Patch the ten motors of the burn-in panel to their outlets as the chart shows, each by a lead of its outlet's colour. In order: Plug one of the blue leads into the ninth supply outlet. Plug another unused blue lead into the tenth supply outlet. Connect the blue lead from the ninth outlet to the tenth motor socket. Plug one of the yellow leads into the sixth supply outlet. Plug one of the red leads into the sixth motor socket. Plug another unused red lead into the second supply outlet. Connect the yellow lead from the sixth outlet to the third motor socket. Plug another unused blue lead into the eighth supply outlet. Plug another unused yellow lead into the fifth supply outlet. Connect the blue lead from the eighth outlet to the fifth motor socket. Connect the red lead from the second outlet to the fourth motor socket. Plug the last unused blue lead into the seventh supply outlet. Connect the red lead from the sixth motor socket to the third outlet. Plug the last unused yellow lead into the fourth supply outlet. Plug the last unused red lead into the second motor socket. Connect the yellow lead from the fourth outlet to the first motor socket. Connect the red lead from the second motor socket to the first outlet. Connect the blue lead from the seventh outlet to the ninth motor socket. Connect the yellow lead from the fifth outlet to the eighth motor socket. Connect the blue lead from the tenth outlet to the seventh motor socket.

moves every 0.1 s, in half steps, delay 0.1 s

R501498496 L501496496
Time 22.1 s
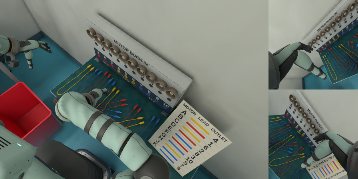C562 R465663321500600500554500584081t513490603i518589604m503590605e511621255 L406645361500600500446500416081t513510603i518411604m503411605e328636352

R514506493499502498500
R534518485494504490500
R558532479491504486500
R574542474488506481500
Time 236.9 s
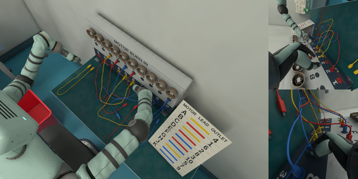C562 R515752383536583542424500565000t515531604i514550605m506538553e506671294 L420708409537582544424500565012t513478605i513443605m505463562e347720375

R504500499
R497498493
R497498493t502526488
hold
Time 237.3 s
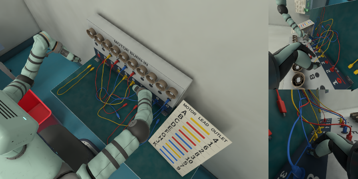C562 R515752382536583542424500565000t514531604i514550605m506538553e507670293 L421708410537582544424500565012t513478605i513443605m505463562e347720375

hold
Rt502520491i503479490
Rt501507498i501492498
Rt500499500i500501500
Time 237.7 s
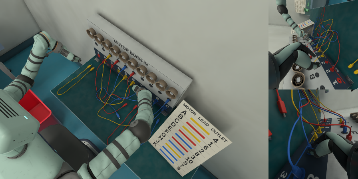C562 R515752382537583543424500566001t514531604i514550605m506538553e507670293 L420708410537582544424500565012t513478605i513443605m505463562e347720375

Rt500499500
Rt500498499i500501499
Rt500498500i500501500
Rt500494500i500504500m500500501
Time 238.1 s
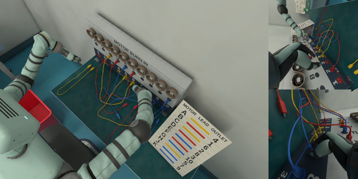C562 R515752382537583542424500566004t513529604i514553605m506538553e507670293 L421708410537582544424500565012t513478605i513443605m505463562e347720375

Ri499505500m500499505
Ri499503500m500498506
Rt499497500m500499506
R497494495m500500505
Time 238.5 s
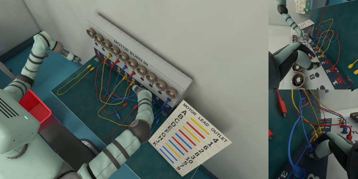C562 R515752382537583542424500566011t513523604i513557605m506536558e507670293 L421708410537582544424500565012t513478605i513443605m505463562e347720375

R491480488i500499500
R483464475
R477458460500506500500
R475456451500514500500
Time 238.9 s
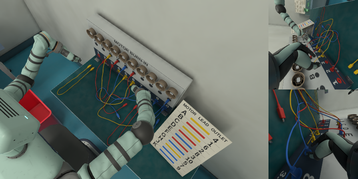C562 R512747379537583542425500566012t513522604i513557605m506536562e509666290 L421708410537582544424500565012t513478605i513443605m505463562e347720375

R483456449500524502500
R495458452500532502500
R498460454500534500500
R500458457500534500500
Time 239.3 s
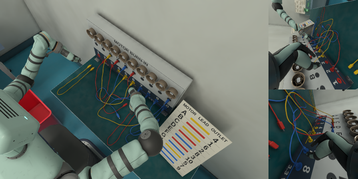C562 R509738368545583534440499580012t513522604i513557605m506536562e516657280 L421708410537582544424500565012t513478605i513443605m505463562e347720375

R500458457500534500500
R500460455500536500500
R502458455500536500500
R502458457498534500500
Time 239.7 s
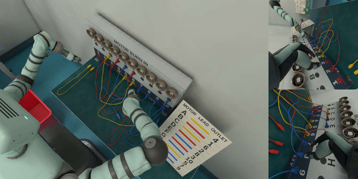C562 R510730358552583522463499593012t513522604i513557605m506536562e518651272 L421708410537582544424500565012t513478605i513443605m505463562e347720375

R502460457498536500500
R502460457500536500500
R502458457500536498500
R502458457499536498500
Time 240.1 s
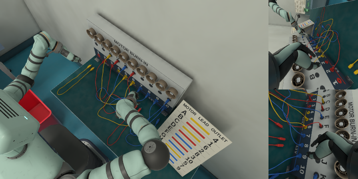C562 R510721349556583507489499599012t513522604i513557605m506536562e517643268 L421708410537582544424500565012t513478605i513443605m505463562e347720375

R502458457498536500500
R502458457498534500500
R502458457498536500500
R504458458498536500500
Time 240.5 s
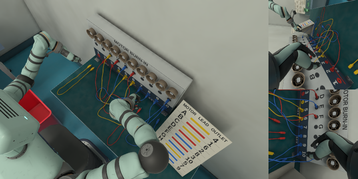C562 R511712339556582492516499599012t513522604i513557605m506536562e515635266 L421708410537582544424500565012t513478605i513443605m505463562e347720375

R504458458498536500500
R504458458500536500500
R504458458500536498500
R504458458499536498500
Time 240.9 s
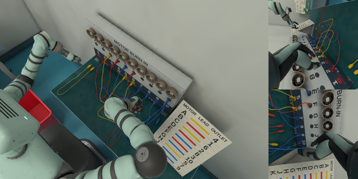C562 R511704329552583477541499591012t513522604i513557605m506536562e512628263 L421708410537582544424500565012t513478605i513443605m505463562e347720375

R504458458498536500500
R503460460498534500500
R503468468498528500500
R502476476500520500500
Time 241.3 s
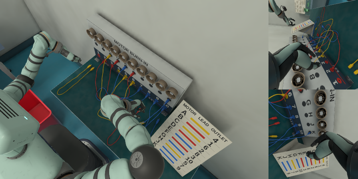C562 R512695320545582464563499578012t513522604i513557605m506536562e508621260 L421708410537582544424500565012t513478605i513443605m505463562e347720375

R501486486500510500500
hold
hold
hold
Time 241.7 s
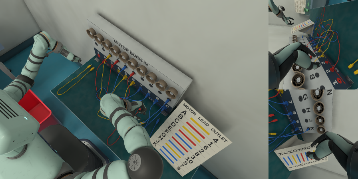C562 R512693318542582461568499573012t513522604i513557605m506536562e507620259 L421708410537582544424500565012t513478605i513443605m505463562e347720375

L503496497
L521494489498502500500
L554492474497504497500e527492515
L588490457493506496500e540484522
L615486439491510496500e558474526
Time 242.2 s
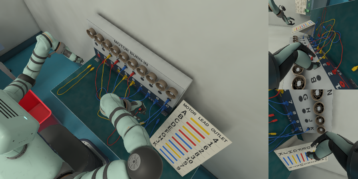C562 R512693318542582461568499573012t513522604i513557605m506536562e507620259 L426708407538582542425501566012t513478605i513443605m505463562e350719377

L634484421493512496500e572466527
L640488402494512499500e579458529
L635494388496514499500e580452525
L624500383500514498500e579446521
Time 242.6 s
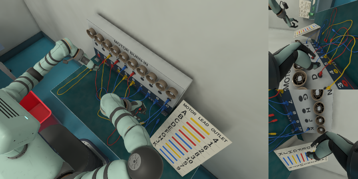C562 R512693318542582461568500573012t513522604i513557605m506536562e507620259 L455706390542584534430506572012t513478605i513443605m505463562e365711383

L607508386505512497500e572444515
L586518397505510497500e565444511
L563522414506510499500e554448507
L544522434506510499500e543456502
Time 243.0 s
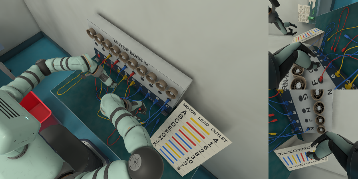C562 R512693318542582461568500573012t513522604i513557605m506536562e507620259 L479708366544583533437503577012t513478605i513443605m505463562e381699387

L527518455504506499500e529468501
L513510472502504499500e516482500
L505502487e506492499
hold
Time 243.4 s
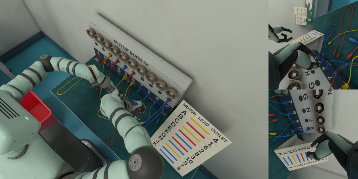C562 R512694318542582461568500573012t513522604i513557605m506536562e507620259 L486713356546582534440500580012t513478605i513443605m505463562e388691387

L498498500
hold
hold
hold
L500520500
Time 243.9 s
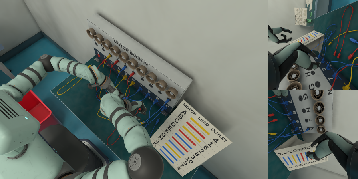C562 R512693318542582461568500573012t513522604i513557605m506536562e507619259 L486713355546582534441500581012t513478605i513443605m505463562e388691387

L503544505
L506566510
L508580510
L508586510
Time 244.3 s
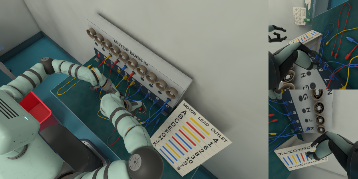C562 R512693318542582461568500573012t513522604i513557605m506536562e507619259 L487722357546582533441500581012t513478605i513443605m505463562e387696385

L508586510
L506584508
L503580505
L500578500
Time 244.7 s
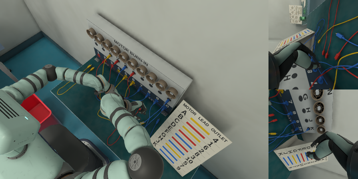C562 R512693318542582461568500573012t513522604i513557605m506536562e507619259 L490742359546582533441500581012t513478605i513443605m505463562e386707381

L498572500
L498558500
L499542498
L499520498
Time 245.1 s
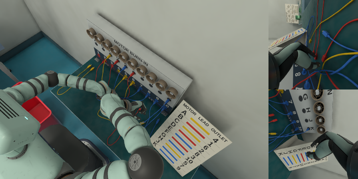C562 R512693318542582461568500573012t513522604i513557605m506536562e507619259 L490759360546582533441500581012t513478605i513443605m505463562e386714376

hold
hold
L496506499
L498516500502498500500
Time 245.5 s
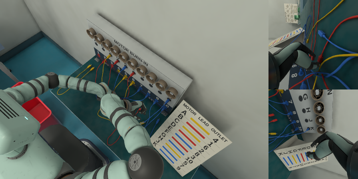C562 R512693318542582461568500573012t513522604i513557605m506536562e507619259 L490762360546582534441500581012t513478605i513443605m505463562e386715375

L499516498
L499514498500498500500
hold
hold
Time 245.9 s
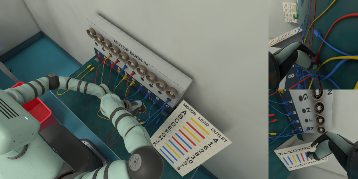C562 R512693318542582461568500573012t513522604i513557605m506536562e507619259 L490766360545582535440500580012t513478605i513443605m505463562e386717374

hold
Lt500495500i500505500
L498496500
Lt500495500i500506500
Lt500495500i501506500
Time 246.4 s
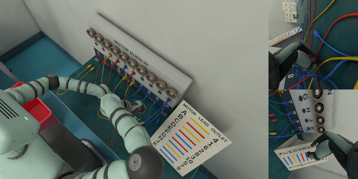C562 R512693318542582461568500573012t513522604i513557605m506536562e507619259 L490766360545582535440500580008t512475605i513446606m505463562e386717374

Lt500495500i501506500
Lt500495500i501506500
Lt501494498i502509497
Lt502486495i503516494m500500497
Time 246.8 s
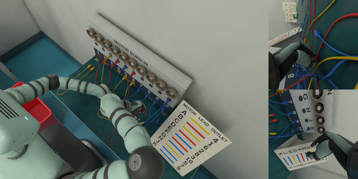C562 R512693318542582461568500573012t513522604i513557605m506536562e507619259 L490765360546582535440500580003t512472605i513449607m505463562e386717374

L498494500t502479492i504522491
L499470498t502475490i504526488
L499442498t502478491i504523490m500500497
L499416498t502485495i503516494
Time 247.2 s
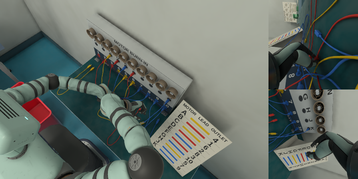C562 R512694318542582461568500573012t513522604i513557605m506536562e507620259 L490763360545582535440500580001t512471605i513451606m505463559e386716374

L498400500t502486496i502515495m500500497
L499392498t503484494i503517493e508458527
L499392498t502481493i503520492m500500498e511454525
L496392501t503479492i504522491m500500498
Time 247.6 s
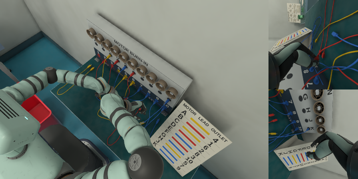C562 R512693318542582461568500573012t513522604i513557605m506536562e507620259 L490743359546582535440500580001t512471605i514451606m505463556e386708380

L486396507500498500500t504477491i502523489m500500498
L457426525500496500500t506475489i503525487m500499498
L428458543500494500500
L415480554500492500500i505525488
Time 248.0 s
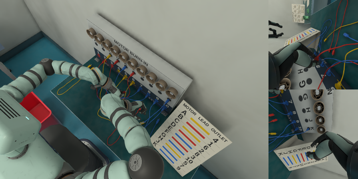C562 R512694318542582461568500573012t513522604i513557605m506536562e507620259 L485723362545582536438499579001t510471605i513452606m505463554e384697387

L412494559500492500500
L418498567498492500500
L427498575498492501500
L438500582500492502500
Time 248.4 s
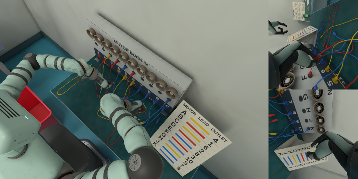C562 R512693318542582461568500573012t513522604i513557605m506536562e507620259 L467720376544581538434500575001t511470605i513452606m505462553e364693391

L446498588502492500500
L457498595500492500500t505478492i504523490
L467498597500492502500t505485495i503516494m500500499
L471498598502492500500t504487496i502514495
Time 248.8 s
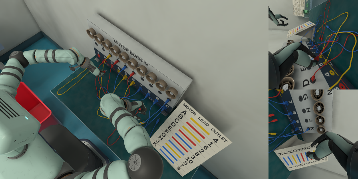C562 R512693318542582461568500573012t513522604i513557605m506536562e507620259 L455720396541582540430500571001t511470605i513451606m505462553e350690391

L473504596502492500500t503486495i501515494
L477528579502494500500t503483494i502518493
L484552558502494500500t502481493i504520492
L491572531t502479492i504522490
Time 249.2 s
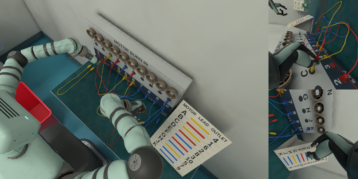C562 R512693318542582461568500573012t513522604i513557605m506536562e507620259 L450724417539582542426500567002t513471605i514451606m505462552e349691391

L496582507t502477491i502524489
L502584499t502475489i505526487
L509578498
L525556500
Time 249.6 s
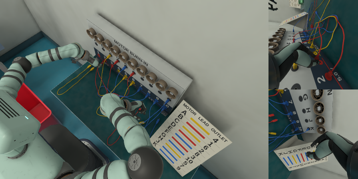C562 R512693318542582461568500573012t513522604i513557605m506536562e507620259 L449741421538582543425500566001t513471605i514451606m505462552e351700388

L540532503
L546518505
L540508503
L523500499
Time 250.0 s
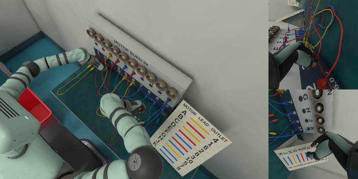C562 R512693318542582461568500573012t513522604i513557605m506536562e507620259 L457751422538582543425500566001t512471605i514451606m505462552e360706386

Lt503478491i504523490
Lt502485495i502516494
Lt501487496i502514495
L500498498
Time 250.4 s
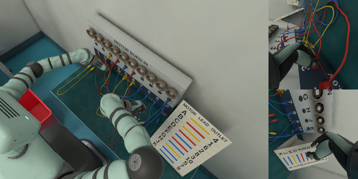C562 R512693318542582461568500573012t513522604i513557605m506536562e507620259 L460752423538582544425500566001t512471605i513451606m505462552e363706386

L506498501497500503500
L511498505495502505500
L508498502
L504496501
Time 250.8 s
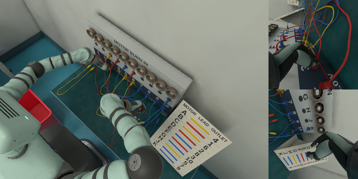C562 R512693318542582461568500573012t513522604i513557605m506536562e507620259 L461752423537583541425500567002t512471605i513451606m505462552e366706386

L502496500
L501496502
L503496503
L505496503
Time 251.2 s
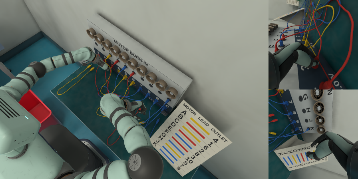C562 R512693318542582461568500573012t513522604i513557605m506536562e507620259 L462752424536584541426500567002t512471605i513451606m505462552e368706386

L503496503t502484495i503517494
Lt502482493i504519492
Lt502480492i504521491
Lt502478491i505523490
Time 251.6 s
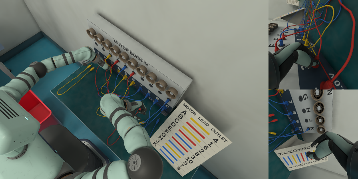C562 R512693318542582461568499573012t513522604i513557605m506536562e507620259 L462752424536584541425500567002t513471605i513451606m505462552e369706386

Lt503472488i506528486
L501496504t503469485i506531483
L503496507
L502496509
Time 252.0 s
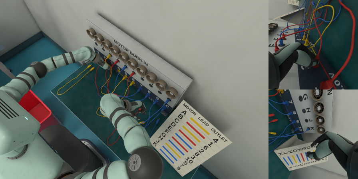C562 R512693318542582461568499573012t513522604i513557605m506536562e507620259 L462752425536584541426500567001t513470605i514452606m505462552e369705386

L502498509
R500498500 L503498507
L503498505500498500500
hold
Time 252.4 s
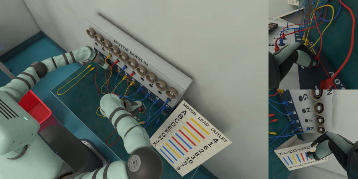C562 R512693318542582461568499573012t513522604i513557605m506536562e507620259 L462752425536584541426500567001t513470605i514451606m505462552e370705386

hold
L503496505
L505496505
L508496508
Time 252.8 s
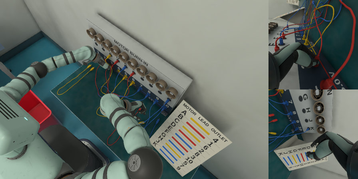C562 R512693318542582461568499573012t513522604i513557605m506536562e507620259 L463752425536584541425500567001t513470605i514451606m505462552e370705386

L508496510
L509498512
L508498510
L506496510
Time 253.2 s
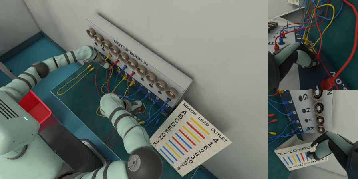C562 R512693318542582461568499573012t513522604i513557605m506536562e507620259 L464752426536584541425500567001t514470605i514451606m505462552e372705386

L504498509
L500498502
L494498492
hold
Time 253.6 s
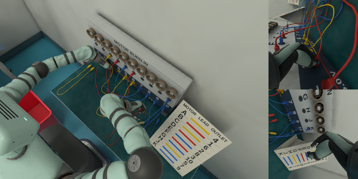C562 R512693318542582461568500573012t513522604i513557605m506536562e507620259 L463752426536584541425499566001t513470605i514451606m505462552e372705386

hold
L497496495
Lt503472487i505529485
Lt503476490i504525488
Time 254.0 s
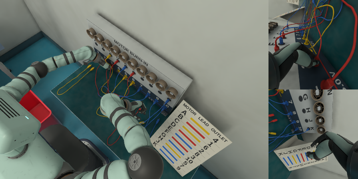C562 R512693318542582461568500573012t513522604i513557605m506536562e507620259 L463752426536584541425500566001t512470605i514451606m505462552e370705386

Lt503483493i503518492m500500502
Lt501497498i500504497m500501506
Lt501506500i500494499m500501508
Lt501508500i500492499m500501504
Lt501508500i500492500m500500502
Lt500504500i499496500m500500502
